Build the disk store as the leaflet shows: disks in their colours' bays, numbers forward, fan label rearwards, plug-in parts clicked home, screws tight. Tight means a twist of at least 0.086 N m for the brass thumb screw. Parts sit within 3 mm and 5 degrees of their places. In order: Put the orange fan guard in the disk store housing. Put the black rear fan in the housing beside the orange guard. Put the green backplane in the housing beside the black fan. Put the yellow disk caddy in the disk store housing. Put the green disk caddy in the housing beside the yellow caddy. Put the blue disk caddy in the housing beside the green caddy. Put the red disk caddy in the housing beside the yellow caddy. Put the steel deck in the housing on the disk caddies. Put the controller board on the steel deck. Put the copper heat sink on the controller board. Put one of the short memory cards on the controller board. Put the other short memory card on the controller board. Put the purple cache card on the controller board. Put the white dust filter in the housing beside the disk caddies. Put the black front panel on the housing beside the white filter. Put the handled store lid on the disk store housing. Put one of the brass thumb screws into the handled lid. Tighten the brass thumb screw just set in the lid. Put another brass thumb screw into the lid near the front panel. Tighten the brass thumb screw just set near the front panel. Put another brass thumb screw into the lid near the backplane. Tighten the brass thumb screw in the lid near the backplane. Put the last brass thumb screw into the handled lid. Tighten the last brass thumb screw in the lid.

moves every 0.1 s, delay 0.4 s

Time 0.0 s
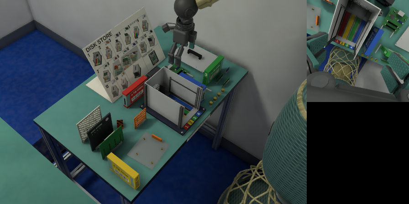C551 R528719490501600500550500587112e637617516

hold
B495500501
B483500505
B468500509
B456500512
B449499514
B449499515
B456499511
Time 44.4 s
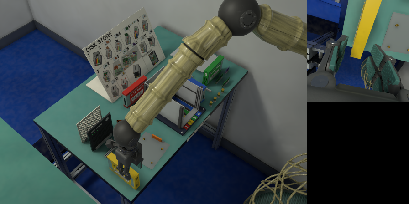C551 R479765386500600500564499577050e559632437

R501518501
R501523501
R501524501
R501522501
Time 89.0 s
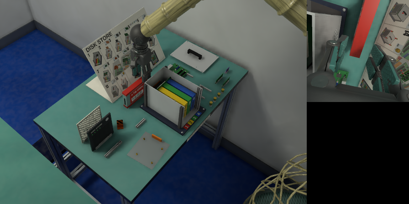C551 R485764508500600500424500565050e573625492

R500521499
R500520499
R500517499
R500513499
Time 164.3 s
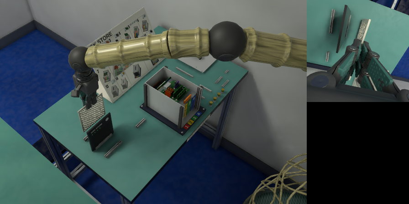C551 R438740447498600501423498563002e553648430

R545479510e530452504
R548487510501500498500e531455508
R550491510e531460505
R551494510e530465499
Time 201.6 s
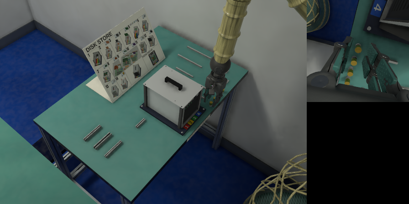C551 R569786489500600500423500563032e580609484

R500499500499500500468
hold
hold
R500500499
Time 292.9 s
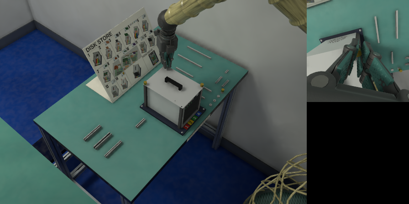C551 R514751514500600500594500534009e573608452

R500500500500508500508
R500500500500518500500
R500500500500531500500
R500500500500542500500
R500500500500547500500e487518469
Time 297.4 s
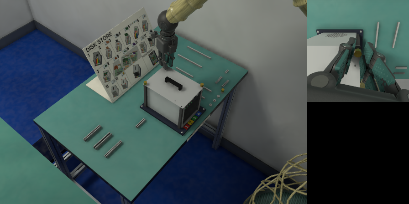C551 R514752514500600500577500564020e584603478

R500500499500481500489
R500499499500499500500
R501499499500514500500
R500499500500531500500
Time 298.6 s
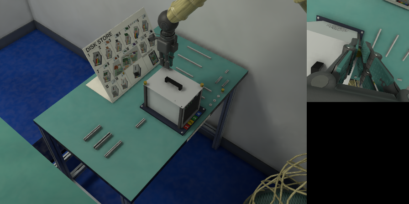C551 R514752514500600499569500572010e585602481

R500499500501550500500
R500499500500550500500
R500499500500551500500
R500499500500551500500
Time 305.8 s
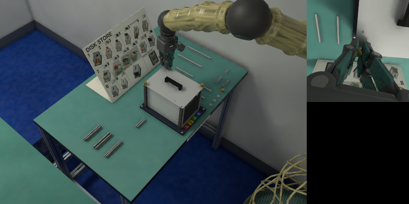C551 R514752514500600500422500437010e562627426

R501500500500456499500
R501500500500450500500
R501500500500449500500
R500499499500449500500e510481524
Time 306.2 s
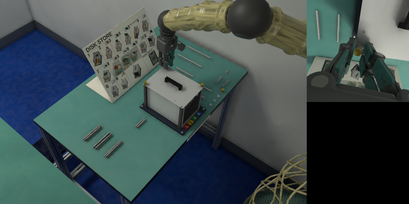C551 R513751514500600500430500429019e563626427

R500499499500449500500
R501500500500449500500
R500499500500449500500
R500499500500449500500
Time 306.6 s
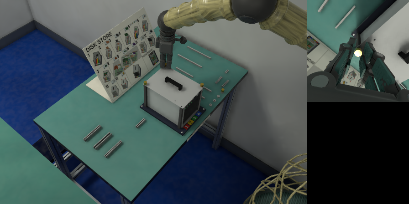C551 R514752514500600500493500400019e566619436

R500499500500449500500
R500499499500449500500
R500500499500449500500
R500500500500450500500
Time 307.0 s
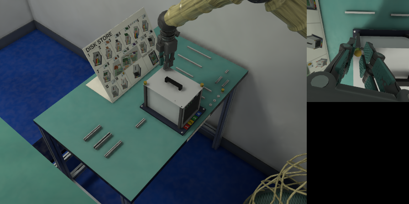C551 R514752514500600500565500424019e571611448

R500499500500450500500
R500499500500449500500
R501499500500449500500
R501500499500450500500
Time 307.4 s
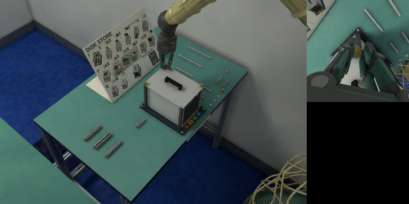C551 R514752514500600500598500482019e578605463

R500500499500450500500
R499500500501449500500
R500500500501452500500
R500500499500465500500
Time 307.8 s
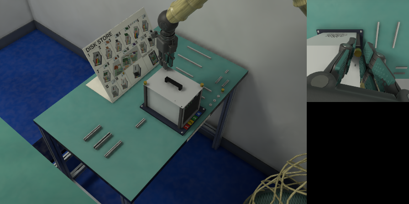C551 R514751514500600500577500564019e584602478

R500499499500481500490
R500499499500498500500
R501499499500514500500
R500499500500532500500
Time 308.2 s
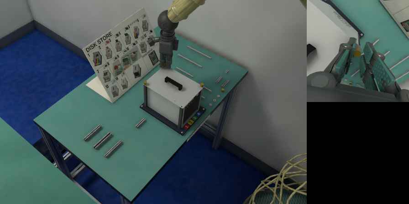C551 R514752514500600501512499599019e590603492

R500499500500545500500
R500499500500550500497
R500499500500551500500
R500499500500551500500
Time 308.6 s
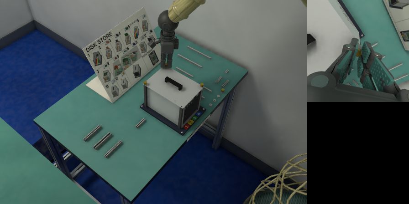C551 R514752514500600500505500600011e591603494

R500499500500551500500
R500499500501551500500
R500499500501551499500
R500499500500551499500
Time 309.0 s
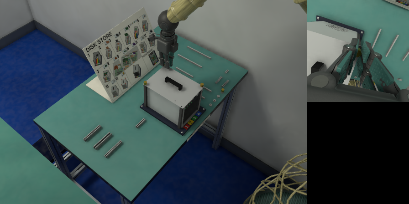C551 R514752514500600500562500579010e585602481

R500499500500551500500
R500499500501550500500
R500499500501550500500
R500499500501551500500
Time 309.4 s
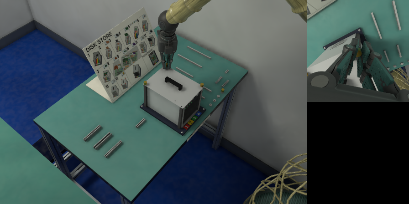C551 R514752514500600500600500503010e578605465

R500499500500551500500
R500499500500551500500
R500499500501551499500
R500499500501550499500
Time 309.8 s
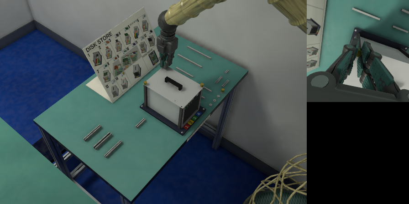C551 R514752514500600499574500433010e572610451

R500499500501550500500
R500499500500551500500
R500499500500548500500
R500499500501535500500e494516482
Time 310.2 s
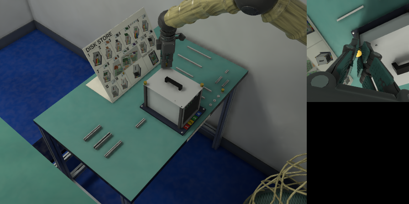C551 R514752514500600499506499400010e567617438

R500499500501521500500
R500499500501510500500
hold
hold
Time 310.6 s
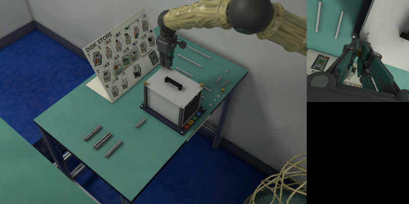C551 R514752514500600499436499423010e563625428

R500499500500492500509
R500499500500483500500
R500499500500469500500
R501500500501455500500
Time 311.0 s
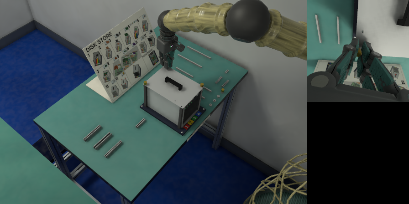C551 R514752514500600500422500438010e562628425

R501499500501449500500e508482519
R501499499500449500500
R500499499500449499500
R500500500500449499500
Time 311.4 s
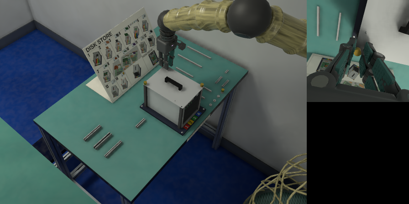C551 R514752514500600500434500425019e563625428

R500500500500449500500
R500499500500449500500
R500499500500449500500
R500499500500449500500
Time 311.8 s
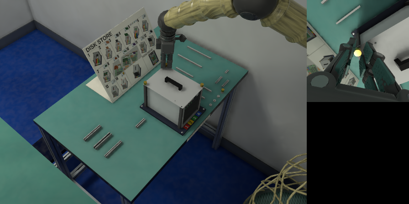C551 R514751514500600500513500401019e567617438

R500500500500450500500
R500500500500450500500
R500499500500449500500
R500499499500449500500
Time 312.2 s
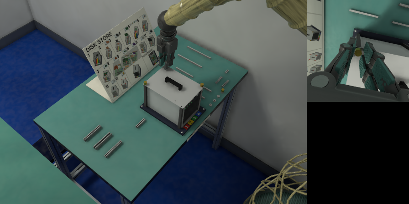C551 R514751514500600500579500438019e573609451

R501500499500449500500
R501500500500449500500
R500499500500450500500
R500499500500450500500
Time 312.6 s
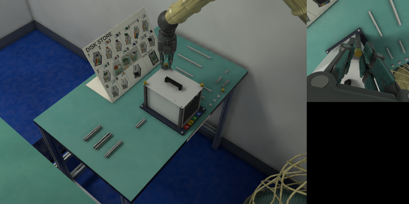C551 R514752514500600500600500501019e579604466

R500499499501449500500
R500500499501452500500
R500500500500465500500
R500500500500481500490
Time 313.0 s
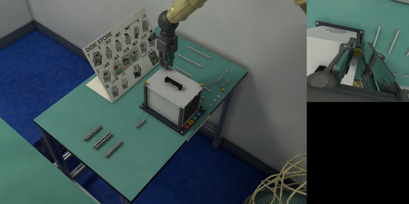C551 R514752514500600500564500577019e585602481

R500500499500498500500
R500499499500514500500
R499499500500532500500
R500499500500545500500
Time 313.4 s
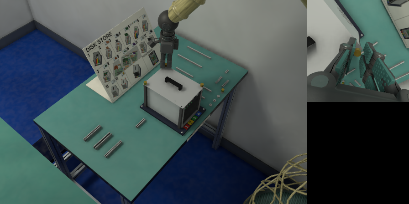C551 R514751514500600500501500600019e591603494

R500499500500551500500
R500499500500552500500
R500499500500552500500
R500499500501551500500
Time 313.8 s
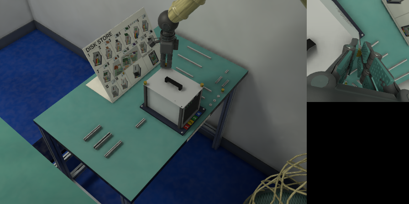C551 R514752514500600500519500598010e589603491

R500499500501551500500
R500498500500551500500
R500498500500551500500
R500498500501551499500
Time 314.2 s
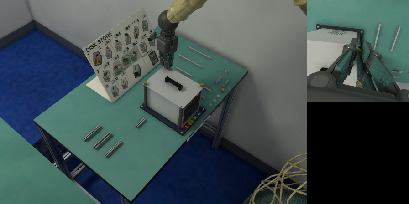C551 R514752514500600499582501557010e583603476

R500498500501550499500
R500498500501550500500
R500498500500551500500
R500498500500551500500
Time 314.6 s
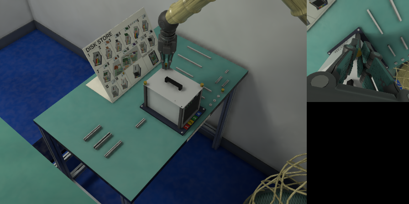C551 R514752514500600499599500484010e577606461

R500498500501550500500
R500498500501550500500
R500498500501551500500
R500498500501551500500
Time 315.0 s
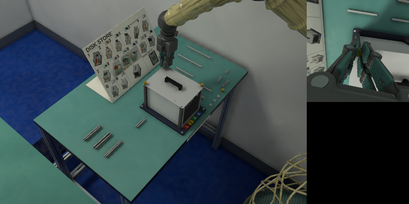C551 R514752514500600499559499419010e571612447

R500498500501551500500e490522474
R500498500500548500500
R500498500500535500500
R500498500501521500500
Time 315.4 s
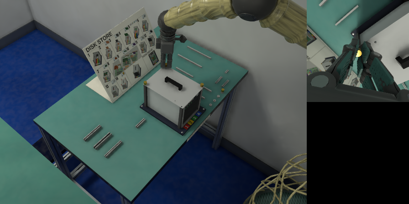C551 R514752514500600499497499400010e566620435

R500498500501510500500
hold
hold
R500500500500500500500
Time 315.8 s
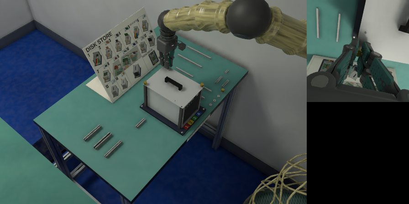C551 R514752514500600499428499431010e562627427

hold
hold
hold
R500499500500491500509
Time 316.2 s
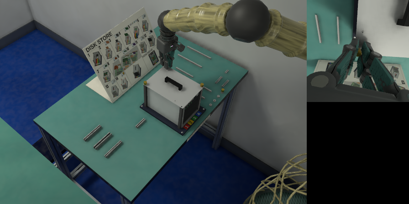C551 R514752514500600500421500438010e562628425

R500499500500482500500
R500499500500468500500
R501500500501456500500
R501499500501450500500e508482519
R501499499500449499500
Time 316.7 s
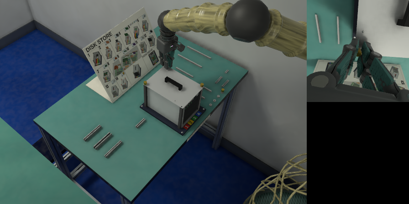C551 R514752514500600500424500435010e562628426

R500499499500449499500
R500500500500449500500
R500500500500449500500
R500499500500449500500
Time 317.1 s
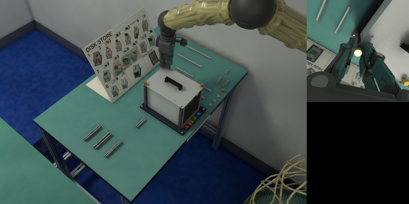C551 R514752514500600500474500403019e565621433

R500499500500449500500
R500499500500449500500
R500500500500449500500
R500499499500449500500
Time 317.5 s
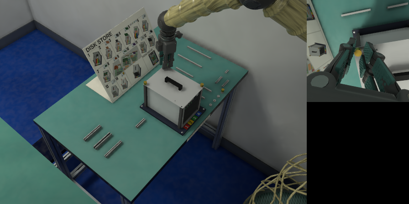C551 R514752514500600500549500413019e570613444

R500499499500449500500
R501499500500450500500
R501500500500450500500
R500500500500449500500
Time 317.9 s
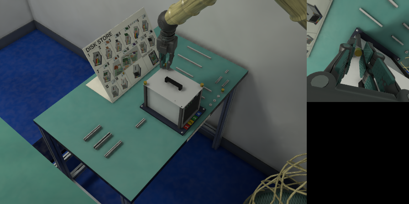C551 R514752514500600500596500472019e576606459

R500500500501449500500
R500499499501450500500
R500499499500450499500
R500499500500452499500
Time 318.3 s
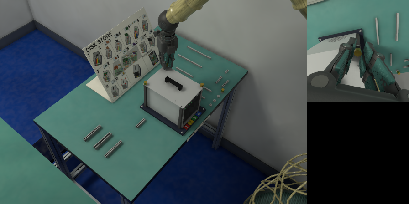C551 R514752514500600500592500538019e582603474

R500500500500464500500
R500500499500480500490
R500500499500499500500
R500499499500514500500
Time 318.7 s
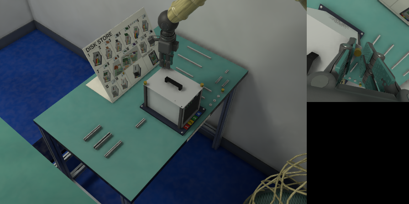C551 R514751514500600500530500595019e588602488

R500499500500531501500
R500499500500545500500
R500499500500551500500
R500499500500552500500
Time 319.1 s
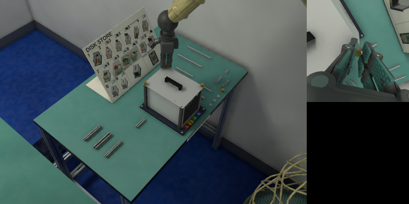C551 R514752514501600500498500600011e591603495

R500499500500552500500
R500499500501551500500
R500499500501551500500
R500499500500551500500
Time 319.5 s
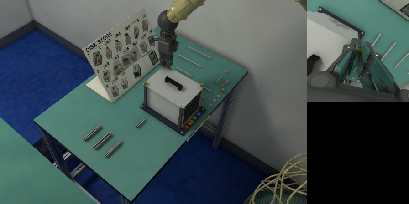C551 R514752514500600500554500584010e586602484

R500499500500550500500
R500499500501550499500
R500499500501551499500
R500499500501551500500
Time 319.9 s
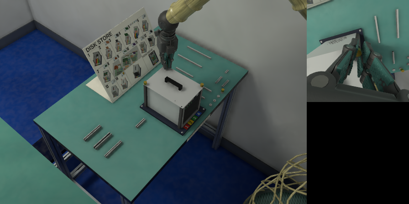C551 R514752514500600500598500522010e580604469

R500499500500551500500
R500499500500551500500
R500499500501550500500
R500499500501550500500
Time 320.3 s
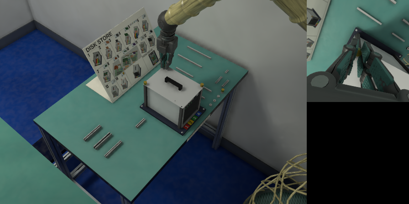C551 R514752514500600500590500456010e573608454

R500499500501551500500
R500499500500551500500
R500499500500550500500e490523474
R500499500501548500500
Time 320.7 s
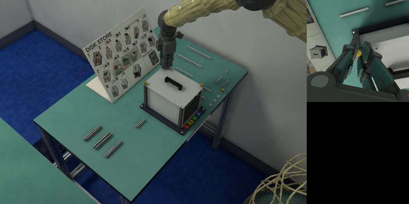C551 R514752514500600499525499403010e568615440

R500499500501536499500
R500499500500521500500
R500499500500509500500
hold
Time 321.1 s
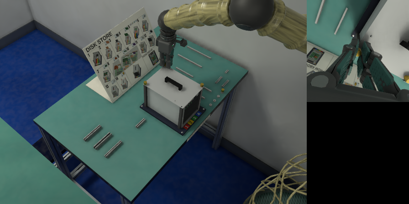C551 R514752514500600499459499409010e564624430

hold
R500499500501492500509
R500499500501483500500
R500499500500469500500
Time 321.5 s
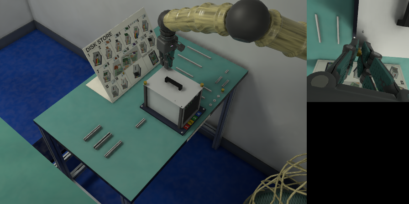C551 R514752514500600499422499437010e562629425

R501500500500455500500
R501500500500449500500e508481520
R501500499500449500500
R500499499500449500500
